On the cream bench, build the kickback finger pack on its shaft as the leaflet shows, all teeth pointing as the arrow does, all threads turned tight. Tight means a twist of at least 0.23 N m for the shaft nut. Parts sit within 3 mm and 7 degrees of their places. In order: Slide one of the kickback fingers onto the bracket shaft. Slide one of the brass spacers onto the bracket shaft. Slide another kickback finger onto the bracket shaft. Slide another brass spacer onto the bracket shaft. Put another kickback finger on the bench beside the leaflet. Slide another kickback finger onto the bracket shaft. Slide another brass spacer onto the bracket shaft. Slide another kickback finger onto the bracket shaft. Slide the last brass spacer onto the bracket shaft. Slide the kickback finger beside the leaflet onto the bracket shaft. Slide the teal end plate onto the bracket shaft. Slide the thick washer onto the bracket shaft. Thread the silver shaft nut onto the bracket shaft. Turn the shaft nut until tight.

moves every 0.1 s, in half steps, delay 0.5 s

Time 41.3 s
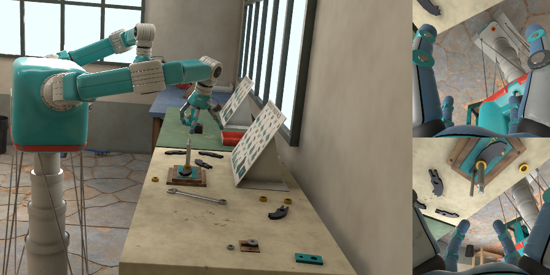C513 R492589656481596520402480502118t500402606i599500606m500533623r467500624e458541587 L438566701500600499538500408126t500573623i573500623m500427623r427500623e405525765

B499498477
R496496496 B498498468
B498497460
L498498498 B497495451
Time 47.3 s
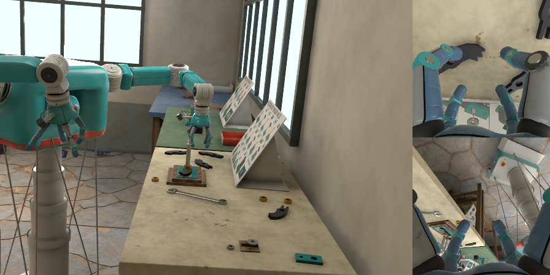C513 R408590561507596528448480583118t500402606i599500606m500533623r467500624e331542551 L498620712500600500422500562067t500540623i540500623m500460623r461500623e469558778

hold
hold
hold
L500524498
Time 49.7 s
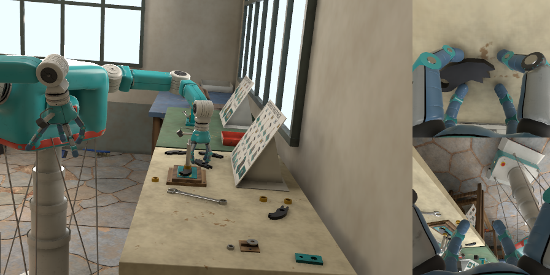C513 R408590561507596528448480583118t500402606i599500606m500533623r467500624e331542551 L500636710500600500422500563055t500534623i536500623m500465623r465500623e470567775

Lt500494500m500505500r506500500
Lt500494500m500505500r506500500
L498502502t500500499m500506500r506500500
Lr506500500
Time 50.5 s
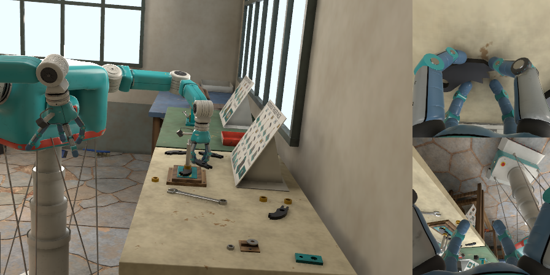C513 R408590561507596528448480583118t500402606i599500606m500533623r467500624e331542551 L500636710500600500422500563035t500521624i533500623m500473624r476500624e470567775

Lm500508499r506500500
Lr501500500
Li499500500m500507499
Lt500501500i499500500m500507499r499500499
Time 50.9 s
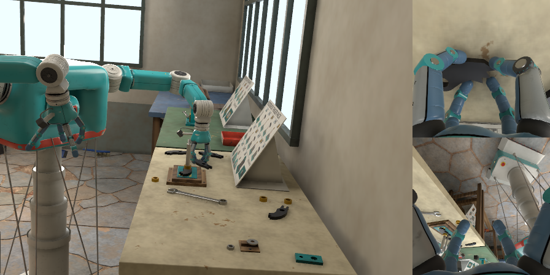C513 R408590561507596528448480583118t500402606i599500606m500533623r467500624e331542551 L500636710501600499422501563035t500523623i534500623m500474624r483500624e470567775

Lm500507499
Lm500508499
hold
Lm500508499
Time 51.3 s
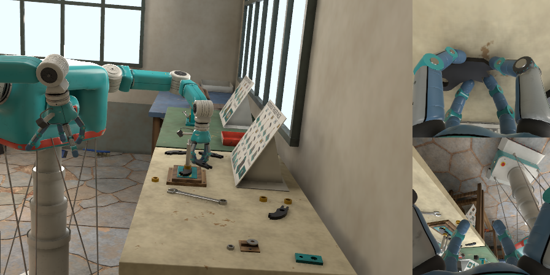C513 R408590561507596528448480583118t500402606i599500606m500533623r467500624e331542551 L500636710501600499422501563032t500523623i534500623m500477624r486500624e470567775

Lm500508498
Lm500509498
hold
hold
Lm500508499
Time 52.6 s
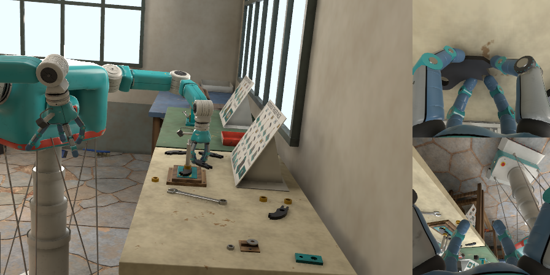C513 R408590561507596528448480583118t500402606i599500606m500533623r467500624e331542551 L500636710501600499422501563028t500525623i536500623m500484625r485500623e470567775

Lt500478489i467500486m500533476r526500482
Lr520500486
Lr519500487
hold
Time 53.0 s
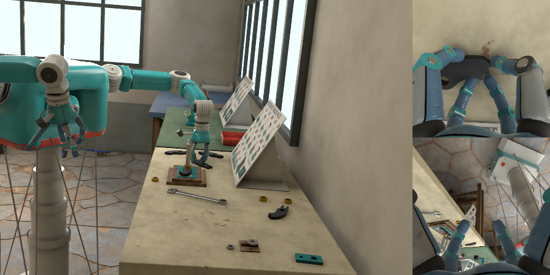C513 R408590561507596528448480583118t500402606i599500606m500533623r467500624e331542551 L500636710501600499422501563026t500524623i536500623m500485625r488500622e470567775

hold
L496486504
L496466504500496502500
L496440498500484500500
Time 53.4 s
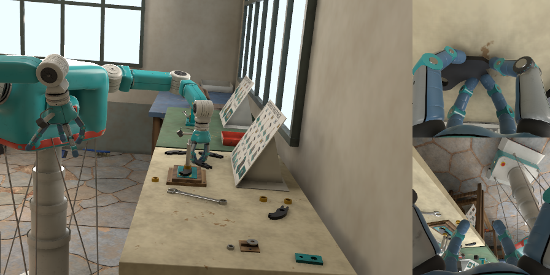C513 R408590561507596528448480583118t500402606i599500606m500533623r467500624e331542551 L500636710501600499422501563024t500522622i534500623m500485624r492500619e470567775

L491424491500468500500
L483418483500450500500
L479422479500438500500m501533477
L474428472500434500500m501533477r518499488
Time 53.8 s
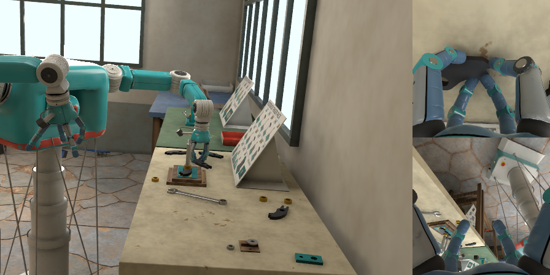C513 R408590561507596528448480583118t500402606i599500606m500533623r467500624e331542551 L500634710500600500421500562023t500522622i534500623m500485624r492500620e470565776

L470432466500434500500m502533477
L469436460500432498500m502533476r518499488
L467440456500432498500i469499487m502533476r518499488e510474465
L467444452500432500500i469499487m502533476r518499488
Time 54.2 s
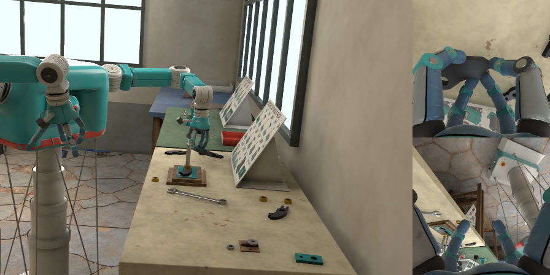C513 R408590561507596528448480583118t500402606i599500606m500533623r467500624e331542551 L497618707500600500405499532023t500522622i534500623m500485624r492500620e470559775

L467448448500432500500i469499487m502533476r518499488
L468454444500432500500i469499487m502533476r518499488
L470458438500434498500i469499487m502533476r518499488
L470464434500434498500i469499487m502533476r518499488
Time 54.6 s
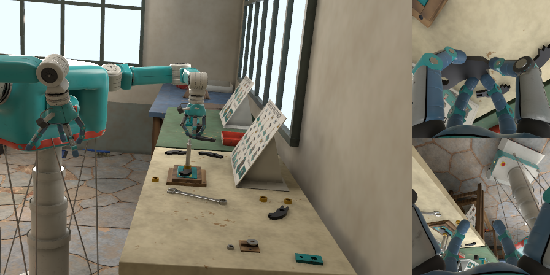C513 R408590561507596528448480583118t500402606i599500606m500533623r467500624e331542551 L490605699500600500401500483024t500522622i534500623m500485624r492500620e472555769

L472470432500432498500i469499487m503533476r518499488
L477476430500432498500i469499487m503533476r518499488
L479482426500432498500i469499486m503533475r518499488
L483492425500432498500i469499486m503533475r518499488e497488424
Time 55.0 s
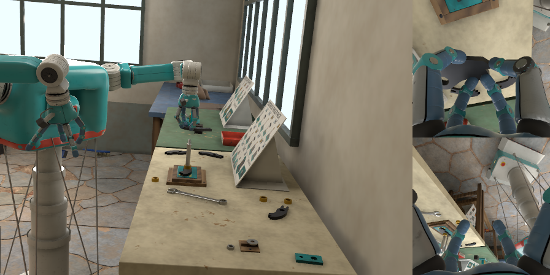C513 R408590561507596528448480583118t500402606i599500606m500533623r467500624e331542551 L484595686499600500422499438024t500522622i534500623m500485624r492500620e475551758

L485498423500434498500i469499486m503533475r518499488e493490423
L491504425500434498500i469499487m503533476r518499489e491498425
L495510427500438498500i469499487m503533476r517498489e489504429
L498516438500450498500i469498486m503534475r517498488e486502435
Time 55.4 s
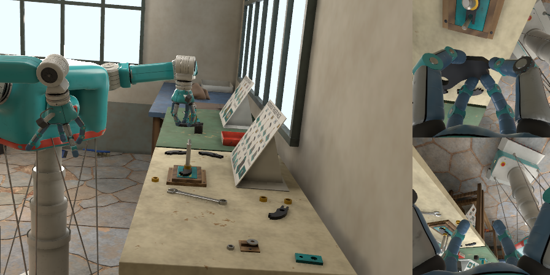C513 R408590561507596528448480583118t500402606i599500606m500533623r467500624e331542551 L479591671499600501461500408024t500522622i534500623m500485624r492500620e476549743

L499516450500466500500i469498486m503534475r517498488
L500508472500482500500i469498486m503534475r517498488
L501498492i469498486m504534475r517498488
Li468498486m504534475r517498489
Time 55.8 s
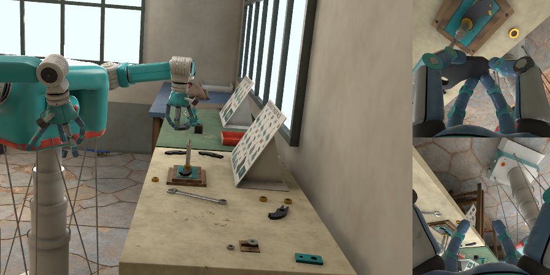C513 R408589561507596528448480583118t500402606i599500606m500533623r467500624e331542551 L477592654499600501509501400024t500522622i534500622m500485624r492500620e474548726

Li468498486m504534475r517498489
Li468498486m504534475r517498489
Li468498486m504534475r516498489
Li468498486m504534475r516498489
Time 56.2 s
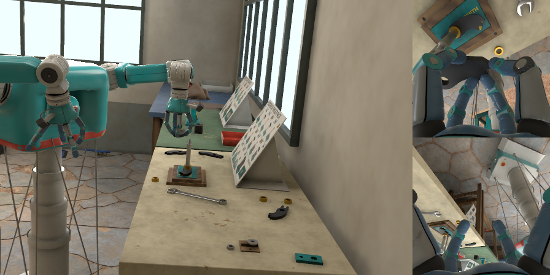C513 R408590561507596528448480583118t500402606i599500606m500533623r467500624e331542552 L477595647498600501525501403023t500522622i534500622m500485624r492500620e472549719

Li468498486m504534475r516498489
L498496502t501481490i468498486m504534475r516498490
Lt501481490i468498486m504534475r516498490
Lt501481490i468498486m504534475r516498490
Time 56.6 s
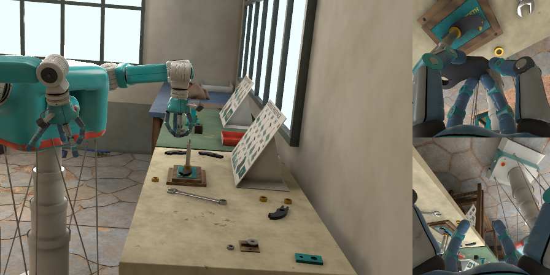C513 R408590561507596528448480583118t500402606i599500606m500533623r467500624e331542551 L477595647498600501525501403024t500522622i534500622m500485624r492500620e472549719

Lt501481490i468498486m504534475r516498490
L510494497502500500500t501481490i468498486m504534475r516498490
L531494490504502502500t501481490i468498486m504534475r516498490
L537498486506504504500t501481490i467498485m504534475r515498490
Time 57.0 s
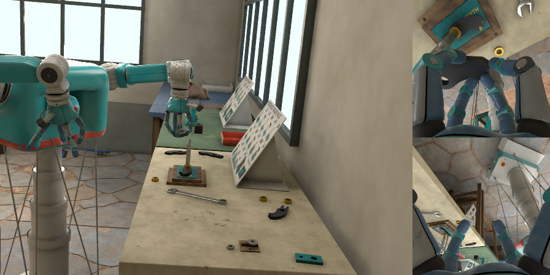C513 R408590561507596528448480583118t500402606i599500606m500533623r467500624e331542551 L477595647498600501525501403024t500522622i534500622m500485624r492500620e472549720

L527508490t501481490i467498485m504534475r515498490
L512516497502502500500t501481490i467498485m504534475r515498490
L504518500t501481490i467498486m504534475r515498491
L500518500t501481490i467498485m505534474r515498490
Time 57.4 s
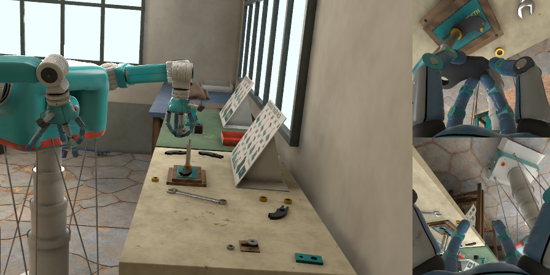C513 R408590561507596528448480583118t500402606i599500606m500533623r467500624e331542551 L480595646498600502524503403024t500522622i534500622m500485624r492500620e472549717

L498518500t501481490i468498486m505534475r515498491
L498516502t501481490i468498486m505534475r515498491
L498514502t501481490i468498485m505534474r515497491
L498514502t501481490i467498485m505534474r514497491
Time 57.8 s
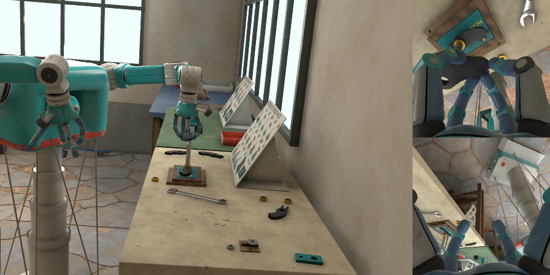C513 R408590561507596528448480583118t500402606i599500606m500533623r467500624e331542551 L484598645496600504523505403024t500522622i534500622m500485624r492500620e471551714

L498514502t501481490i467498485m505534474r514497491
L498518502t501481490i468498485m505534474r514497491
L498528502t501481490i469497487m505534474r514497491
L498536502t501481490i469497487m505534474r514497491
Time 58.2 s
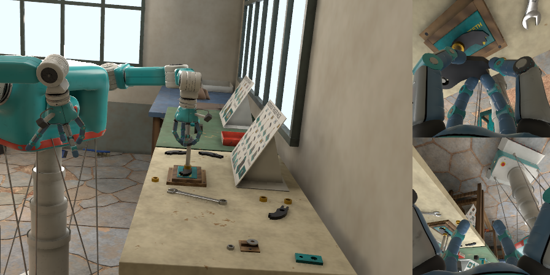C513 R408590561507596528448480583118t500402606i599500606m500533623r467500624e331542551 L484603645496600504523505403024t500522622i534500622m500485624r492500620e471553714

L498544502t501481490i469497486m505534474r514497491
L498550502t501481490i468497486m505534474r514497491
L498550502t501481490i469497487m505534474r514497492
L498542502t501481490i469497487m505534474r514497492
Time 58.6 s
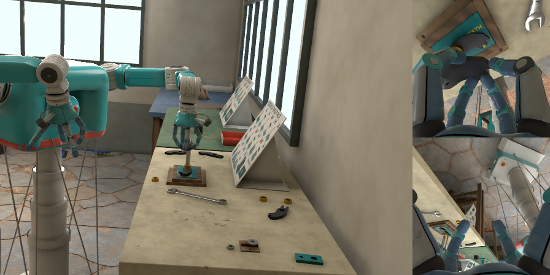C513 R408590561507596528448480583118t500402606i599500606m500533623r467500624e331542551 L484608645496600504523505403023t500522622i534500622m500485624r492500620e471556714

L498530502t501481490i469497487m505534474r513497492
L498516504t501481490i468497486m505534474r513497492
L498504504t501481490i469497486m505534474r513497492
Lt501481490i469497487m505534474r513497492
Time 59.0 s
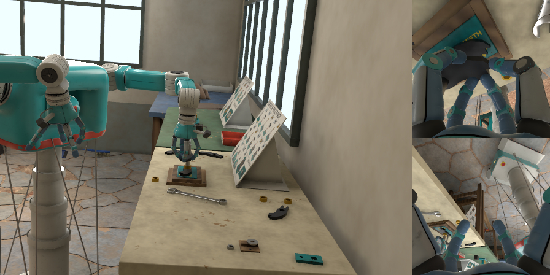C513 R408590561507596528448480583118t500402606i599500606m500533623r467500624e331542551 L484619645496600504523505403023t500522622i534500622m500485624r492500620e472561714

Lt501481490i469497487m505534474r513497492
Lt501481490i469497487m505534474r513497492
L498498502t500490496i483498495m502519489r507498496
Lt500501500i499500500m500501500r501500500
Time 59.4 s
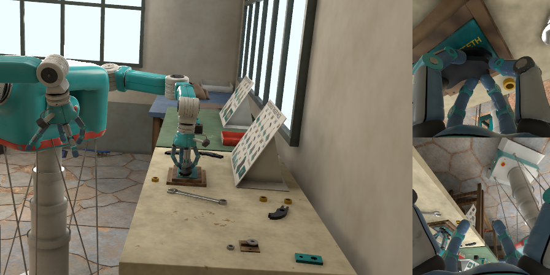C513 R408590561507596528448480583118t500402606i599500606m500533623r467500624e331542551 L484624645496600504523505403023t500522622i534500622m500485624r492500620e472564714

Lt500501500i501500500m500499500r498500500
Lt500502500i502500500m500497500r497500500
L500496502t500503500i502500500m500497499r496500500
Lt500508500i507500500m500489499r485500502
Lt500517500i517500500m500472497r467500502
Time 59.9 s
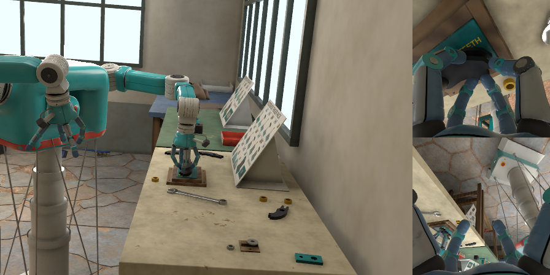C513 R408590561507596528448480583118t500402606i599500606m500533623r467500624e331542551 L484624645496600504523505403024t500523622i534500622m500485625r492500620e472564714

Lt500513500m500473497r472500502
Li508500500m500484499
Li499500500m500496500r493500500
Li494500500
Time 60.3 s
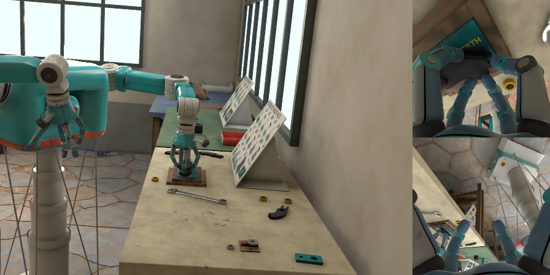C513 R408590561507596528448480583118t500402606i599500606m500533623r467500624e331542551 L484624645496600504523505403031t500526623i538500623m500482624r489500620e472564714

Li493500500
Li493500500
Li493500500
L498486502
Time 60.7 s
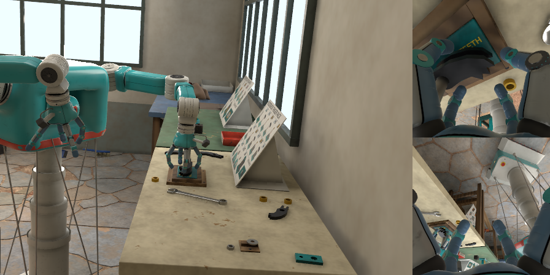C513 R408590561507596528448480583118t500402606i599500606m500533623r467500624e331542551 L484624645496600504523505403070t500540623i552500623m500457622r461500623e472564714

L498470502i497500500
L500448500
L498428500
L498410500
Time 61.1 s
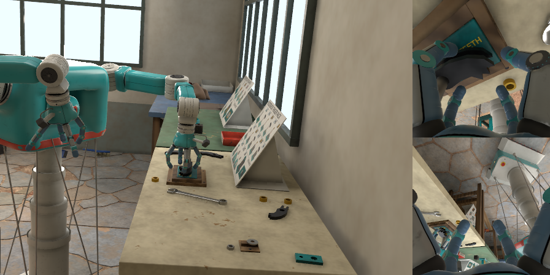C513 R408590561507596528448480583118t500402606i599500606m500533623r467500624e331542551 L484624645496600504523505403068t500541623i545500623m500459623r460500623e472564714

L498396500
L488416495502510502500
L467466484508526507500
L451520477511540509500
